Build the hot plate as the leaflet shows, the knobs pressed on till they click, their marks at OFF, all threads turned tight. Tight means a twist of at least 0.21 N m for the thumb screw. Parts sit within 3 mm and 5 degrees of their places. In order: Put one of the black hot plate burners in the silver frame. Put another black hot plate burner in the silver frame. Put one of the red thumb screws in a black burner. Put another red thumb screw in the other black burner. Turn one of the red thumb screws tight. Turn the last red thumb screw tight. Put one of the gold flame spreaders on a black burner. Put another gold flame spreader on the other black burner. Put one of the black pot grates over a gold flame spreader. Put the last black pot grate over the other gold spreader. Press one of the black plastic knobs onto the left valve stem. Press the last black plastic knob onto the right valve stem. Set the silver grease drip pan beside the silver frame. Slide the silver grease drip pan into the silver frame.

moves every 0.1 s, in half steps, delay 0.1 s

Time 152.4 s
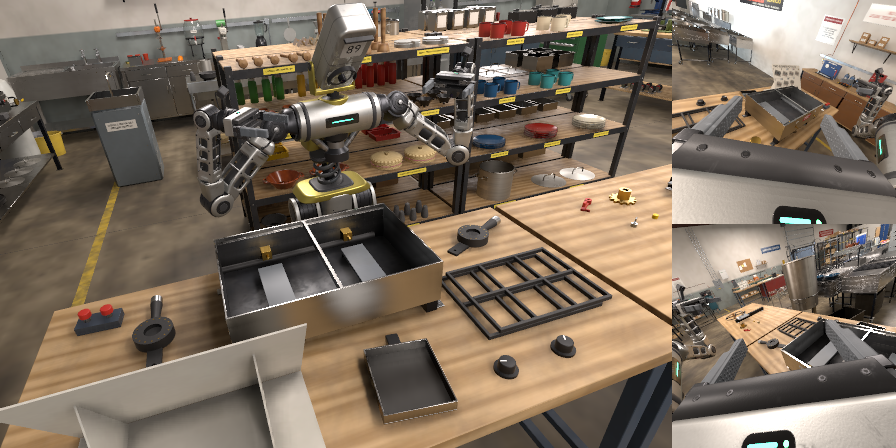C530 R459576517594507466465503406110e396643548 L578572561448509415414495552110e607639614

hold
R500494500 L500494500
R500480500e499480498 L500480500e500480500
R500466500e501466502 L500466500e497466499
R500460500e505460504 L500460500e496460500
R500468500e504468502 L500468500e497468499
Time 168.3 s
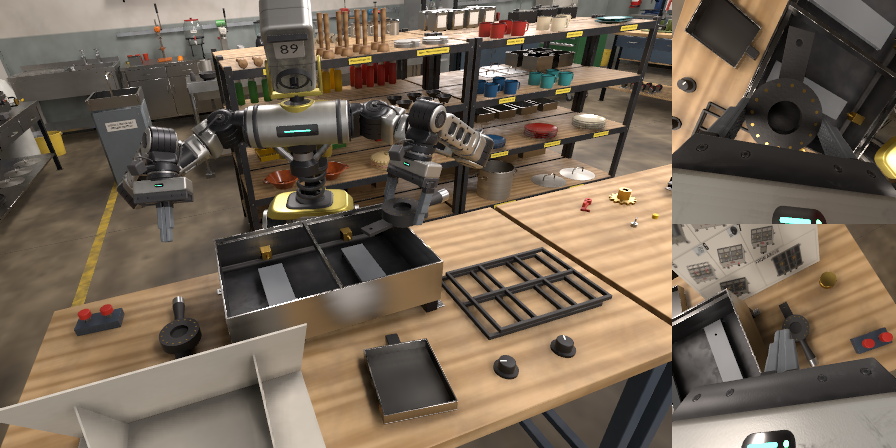C530 R405611433505582443400500491000e360611506 L532612449475595483443500582090e586597506

R495496508 L496490505
R495496508
hold
hold
R500500500 L503494501
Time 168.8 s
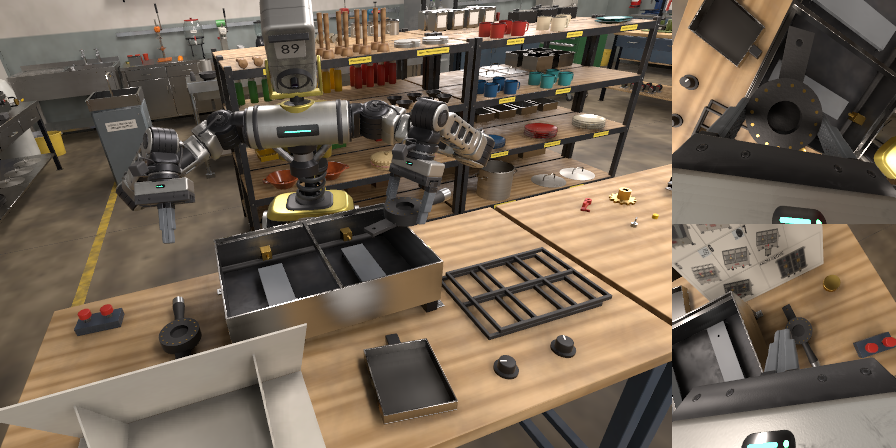C530 R406611433506582443400500491000e360611502 L532612449475595482442500582090e586597506

hold
hold
hold
R493536497500494500540 L492500505500486500500
R486576497500488500540 L483506511500472500500
R480606494500484500540 L475512513500464500500
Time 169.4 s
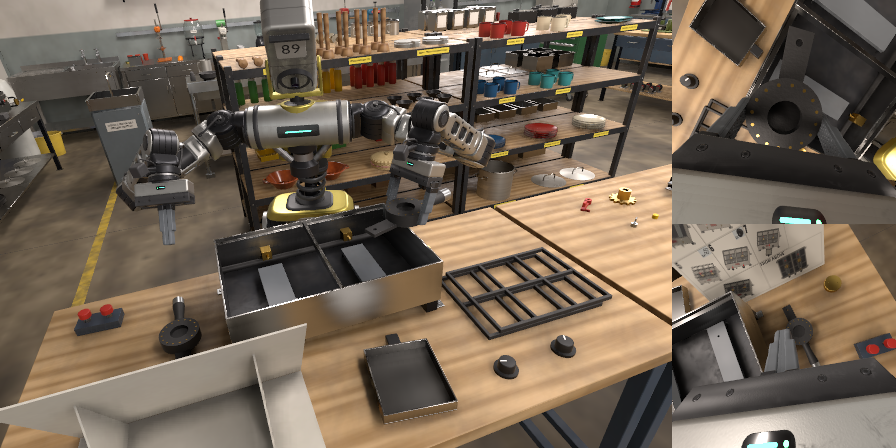C530 R406614432507582443401500489000e360612504 L532612449476595481439500579090e587597506

R479618492500480500540 L475514513500458500500
R479624492500480500540 L473516514502456499500
R479622492500480500540 L475514516502456499500
R480610494500482500530 L475514516500456500500
R483590496500486500500 L475514516500456500500e490498485
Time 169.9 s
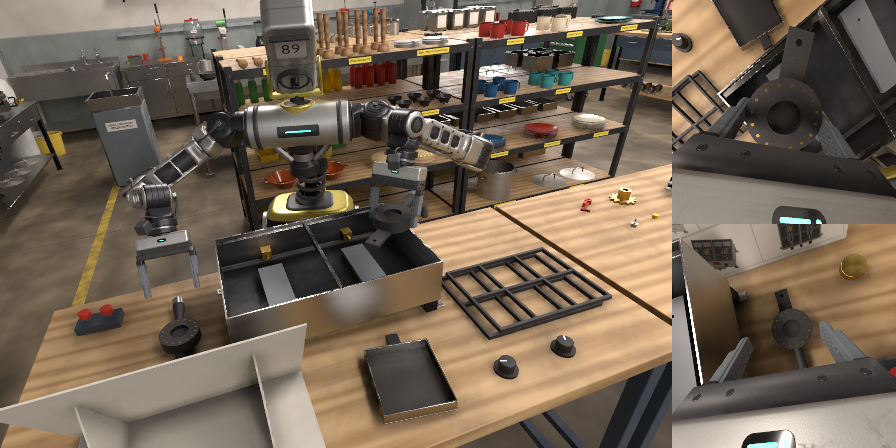C530 R400645430516582445404500472109e354620519 L525618452485595474413500550090e585599505

R492552498498492501500 L475516516500454500500e488492481
L473514517500454500500e486488478
L474514519501456502500e483486477
L476514518501456502500e482484476
L473516517500454500500e482480471
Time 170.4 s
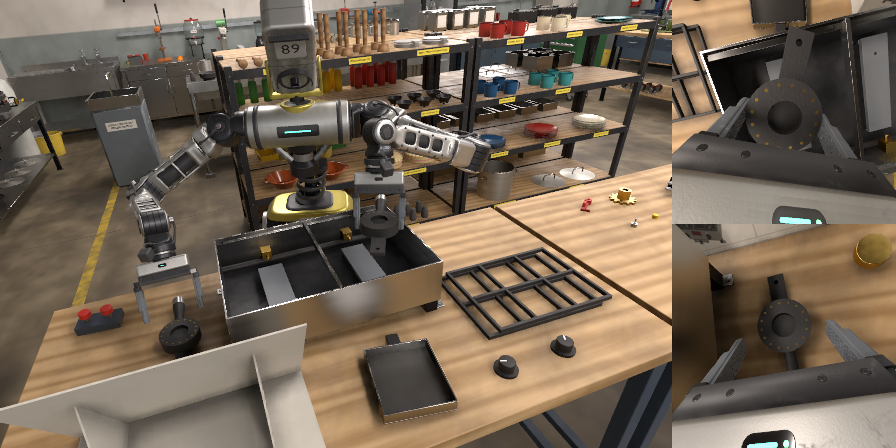C530 R398657429519582446406499465110e354622522 L519624456497595469400500510090e582598500

R498500501 L473516517502454499500e477474467
L476512515502460499500e476474470
L482508513500468500500e482478478
L491500508500482500500e490486487
L496496505e497494495
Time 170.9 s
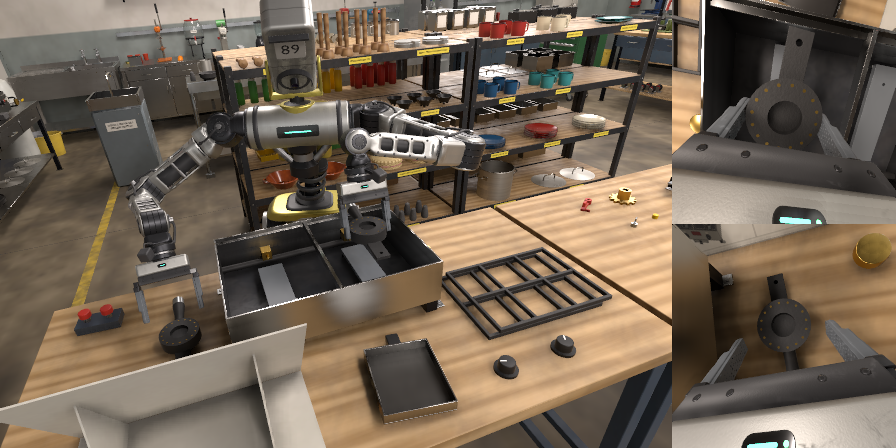C530 R398657429519582446406499465110e354622523 L512629460509595470404500472090e576593492

Le502498499
hold
hold
L499492503500498500500
hold
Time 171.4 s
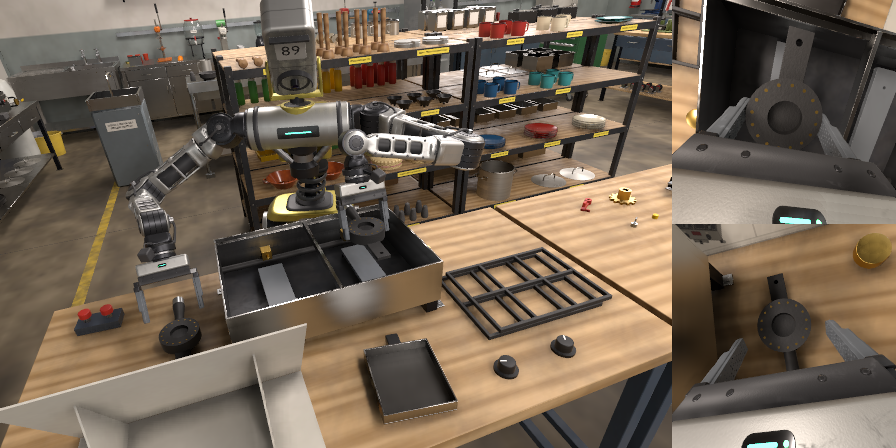C530 R398658429519582446406499465110e354622522 L512630460510595471405500469090e576592492

hold
hold
R509518480 L501524497501500502500
R515536460501500497500 L501556494
R515548464 L505570490
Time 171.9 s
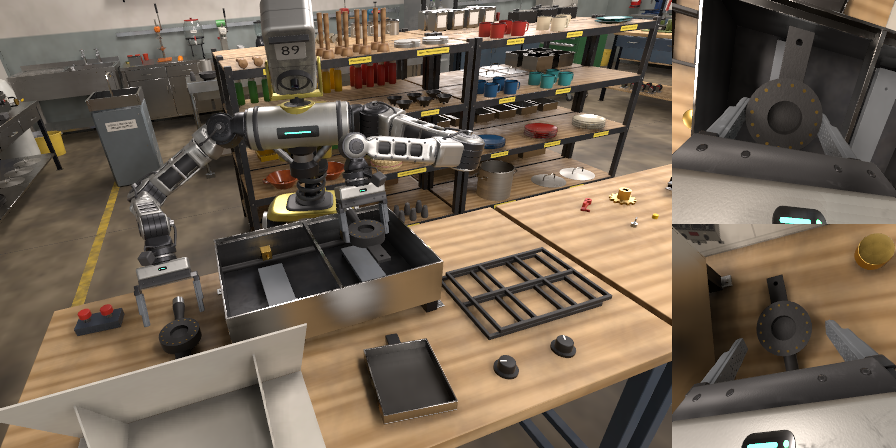C530 R399660427520582446406500465110e355624521 L512634460510595471405500468090e576593492

R507548484 L506560487501500502500
R501540497 L505552490
R500528500 L502544492
R500514500 L499534498
R498504501498498501460 L497522507
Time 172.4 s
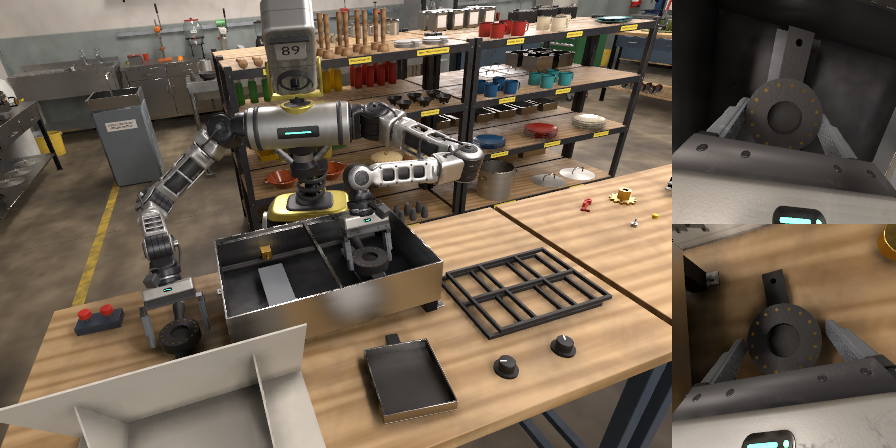C530 R401670423520582447406501465110e360629518 L513651457509595471405500468090e577601495

R499498503498498501460 L493510516
R501498502500500500460 L494498520
R500498500500500500490 L493494523e501496502
R500498500500500500490 L494494520e500494500
R500498500500500500490 L494494513e499496498
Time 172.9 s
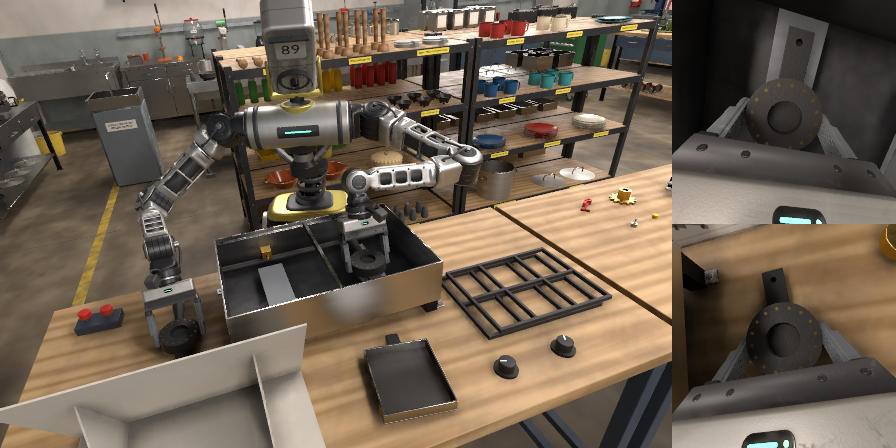C530 R401671423520582446406500465090e361628519 L512654461509595471405499468090e577603496

Le499500498
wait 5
R500496500
hold
hold
R501462502 L500500500500500500517
R504426502
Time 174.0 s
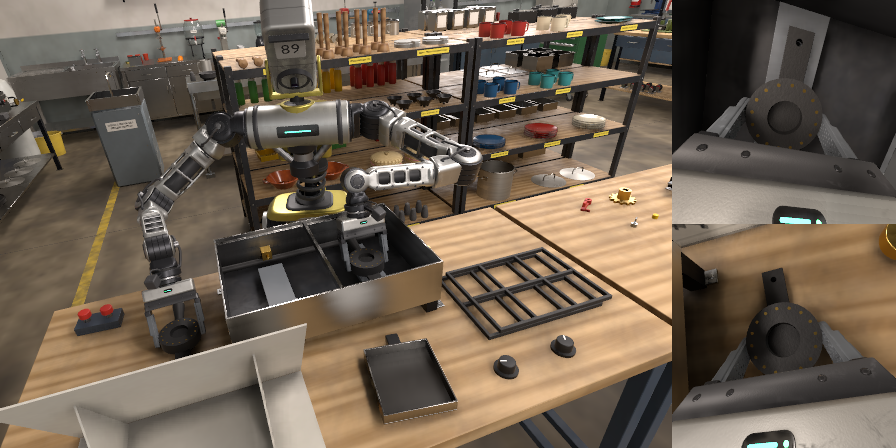C530 R401671423520582446406500465090e361628519 L512654462509595471405500468090e576603496

R513390501
R524376508 L502496503
R533372512499502498500 L504466502
R537376514 L511430498497500499500
R542380514 L535414481493504497500
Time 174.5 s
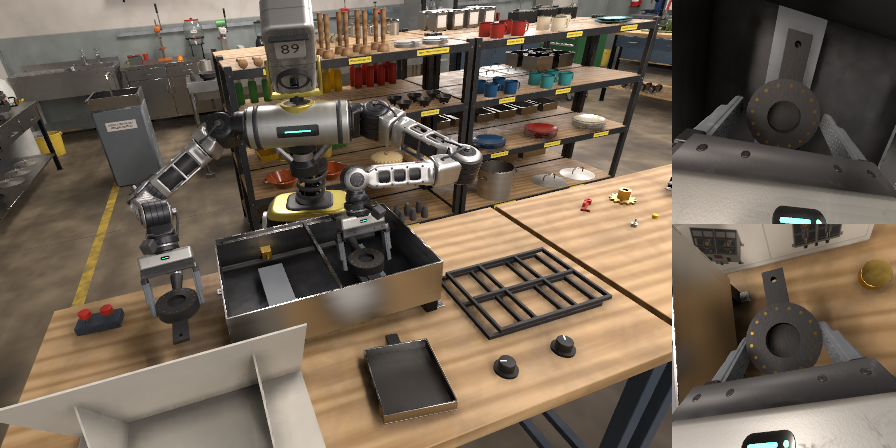C530 R405646425520582447406501465090e359622513 L512650461509595471405500468107e576602495

R546380514 L564414462491506496500
R556386517498502501500 L581418452488506496500
R565396521 L586422449486506497500
R581418527e551484438 L589426447486506497500
R596444532e551480442 L593430444486506497500
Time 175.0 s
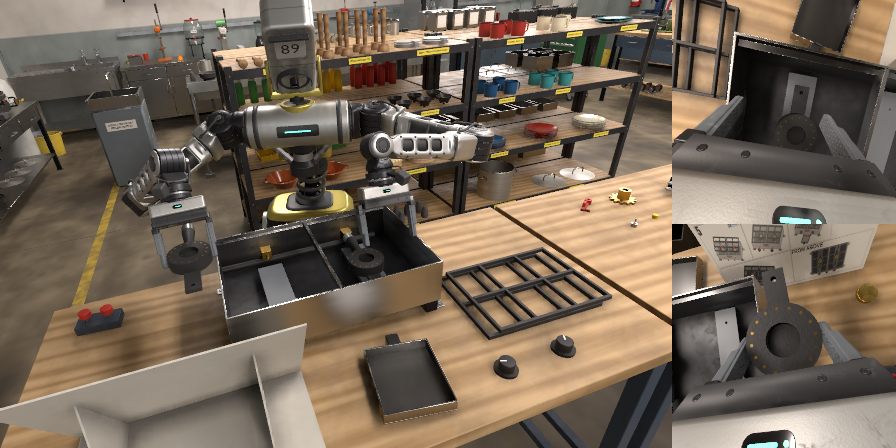C530 R419618429519582447406500467090e365614499 L528628451510592462404499473107e586591503

R606480538e546482453 L593438442485506495500
R606512538499502498500e541488463 L597446440485506495500
R599542535e540502473 L601462439486506497500
R587556530500500500500e542518481 L603476438486506497500
R574558527e545530489 L594488443486506497500
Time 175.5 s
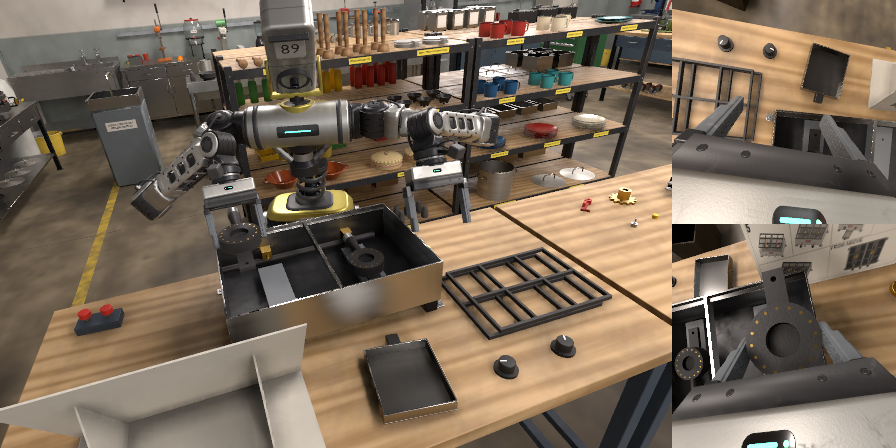C530 R445617438519582446405501468090e377611487 L553613435510586450402499479107e593586515

R559550522500500500500e536528494 L577496454489506497500
R533526515 L545500474
L514500492496500498500
hold
hold
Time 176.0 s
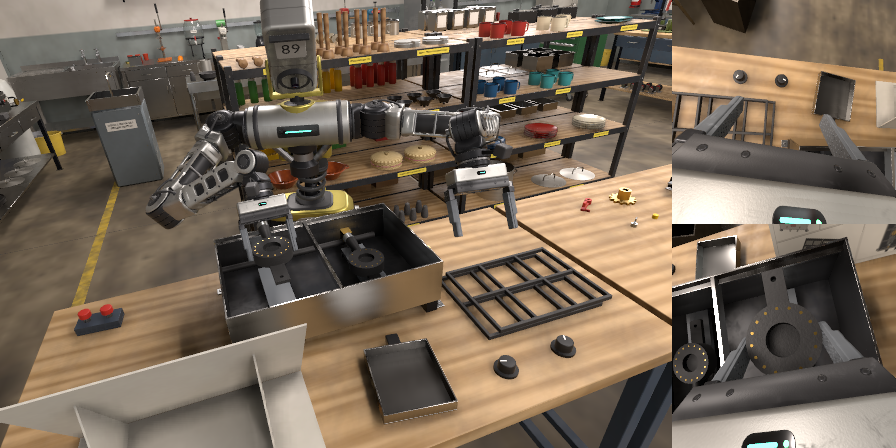C530 R458629442518582446405500468090e385617486 L570611425510582444402499482107e595587519

R499494503
hold
hold
hold
hold
R501526497
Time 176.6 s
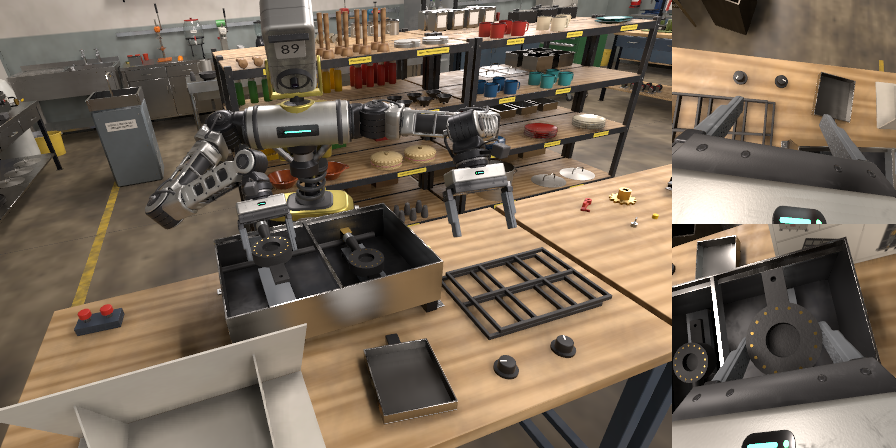C530 R458629442519582446405500468090e385617486 L570611425510582443402500482107e595587519

R503556493503500501500
R504570488
R505562485
R504554488
R504546491
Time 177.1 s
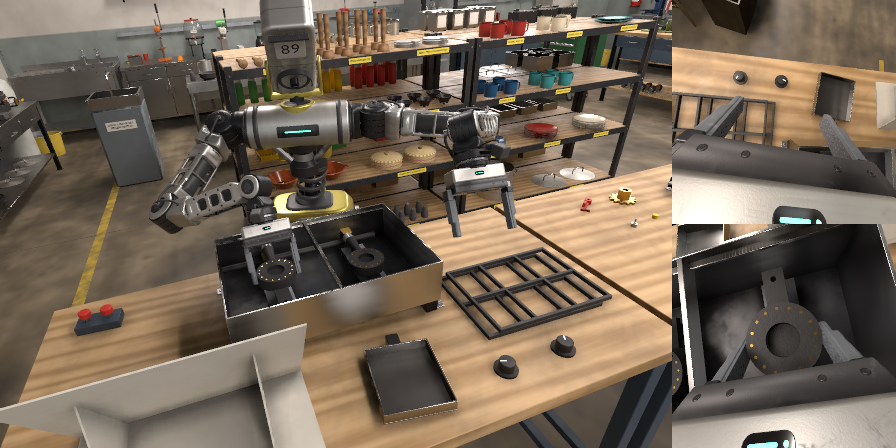C530 R459645439518583447405500468090e384622490 L570611425510582443402500482107e595587519

R502536499
R498524508
R495510515
R494500520
R493494523
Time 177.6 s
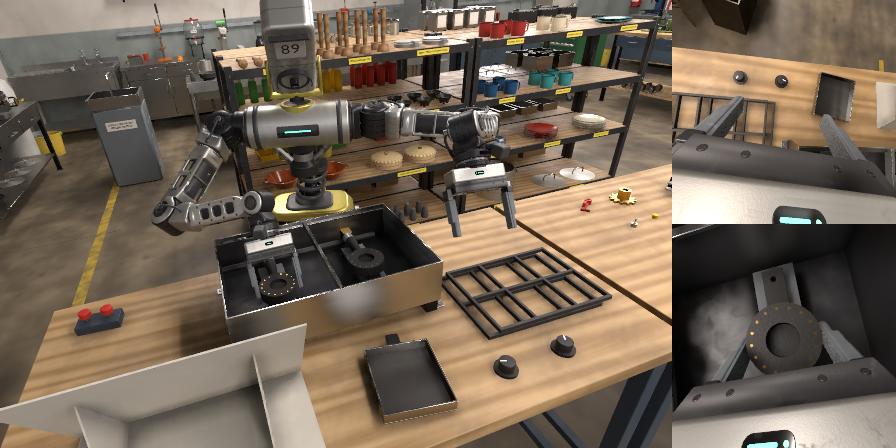C530 R458653439518582447405500468090e383626493 L569611425510582443402500482107e595587519

R493494523
hold
hold
hold
hold
hold
